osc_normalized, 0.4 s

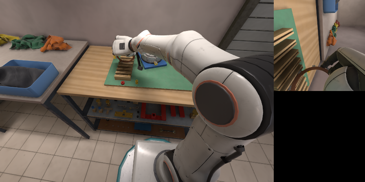R 673 308 890, 79 1 -62, -1 100 0, 94, tips 21 -13 176, 22 141 178, 9 64 89, -14 61 80, -31 59 72. Base. Head 5 52. Camera 16 164 1313, 62 6 -78, 9 -100 0

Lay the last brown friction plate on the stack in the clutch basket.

[0.001, -0.141, 0.211, 0.000, 0.000, 0.000, -0.17, 0.000, 0.000, 0.000, 0.000, 0.000, 0.000, 0.000, 0.000, 0.000, 0.000, 0.000, 0.000, 0.000, 0.000, 0.000, 0.000, 0.000, 0.000, 0.000, 0.000]
